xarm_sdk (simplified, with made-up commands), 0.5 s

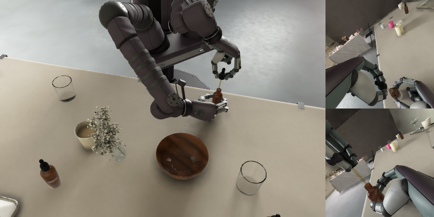R 581 -137 44, -35 87 -36, 92 38 2, 28, tips 16 17 140, 23 61 141, 5 60 141, -9 37 57, -23 36 52. L 579 -133 162, 1 -2 -100, -53 -85 2, 16, tips 15 -26 140, 23 -56 140, 6 -57 140, -9 -36 58, -23 -35 52. Camera 1112 -700 791, -59 35 -73, 51 86 -1
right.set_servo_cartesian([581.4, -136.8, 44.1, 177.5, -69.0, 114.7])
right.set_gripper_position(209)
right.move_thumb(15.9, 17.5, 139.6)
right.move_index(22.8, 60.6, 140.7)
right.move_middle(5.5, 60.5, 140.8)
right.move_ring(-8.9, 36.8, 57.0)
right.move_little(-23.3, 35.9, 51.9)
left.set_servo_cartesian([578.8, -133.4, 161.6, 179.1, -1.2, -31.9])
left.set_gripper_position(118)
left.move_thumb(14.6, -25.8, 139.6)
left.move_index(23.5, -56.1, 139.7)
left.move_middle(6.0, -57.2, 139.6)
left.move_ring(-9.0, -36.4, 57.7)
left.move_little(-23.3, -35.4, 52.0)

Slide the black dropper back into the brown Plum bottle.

right.set_servo_cartesian([581.4, -137.1, 41.5, 178.7, -68.9, 113.6])
right.set_gripper_position(98)
right.move_thumb(19.0, 59.0, 125.4)
right.move_index(20.0, 39.9, 132.5)
right.move_middle(5.7, 39.3, 130.4)
left.set_servo_cartesian([577.9, -131.0, 166.4, 179.0, -0.9, -31.9])
left.set_gripper_position(6)
left.move_thumb(15.8, -37.2, 137.4)
left.move_index(22.5, -50.1, 137.7)
left.move_middle(6.0, -53.2, 138.5)
left.move_ring(-9.0, -36.5, 57.7)
left.move_little(-23.4, -35.4, 52.0)
